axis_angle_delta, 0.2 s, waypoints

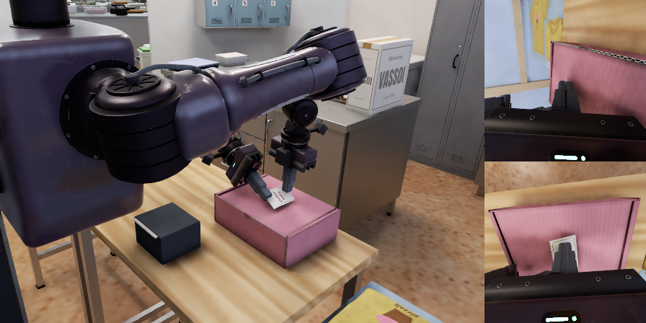R 569 -26 123, 0 9 -100, 0 -100 -9, 0. L 509 -8 114, -1 -86 -50, 0 50 -86, 0. Base. Camera -135 -614 603, 62 67 -41, 74 -67 3

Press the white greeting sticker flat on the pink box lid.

right position: -0.1 0.0 -0.9; gripper: 0.1
left position: 0.0 0.0 0.0; gripper: 0.0
base: 0.0 0.0 0.0
